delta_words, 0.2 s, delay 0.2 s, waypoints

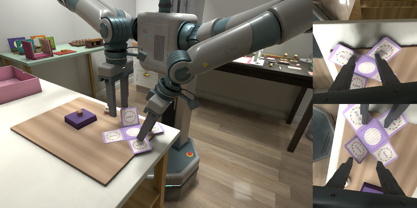R -117 326 564, -1 100 -2, -40 -2 -92, 61. L -21 378 506, -34 93 15, -40 0 -92, 51. Camera 404, 2 47 88, 100 -4 0

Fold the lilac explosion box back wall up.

R right 22 down 5 near 58 tipnear 13 tipright 5 L down 6 away 1 tipaway 0
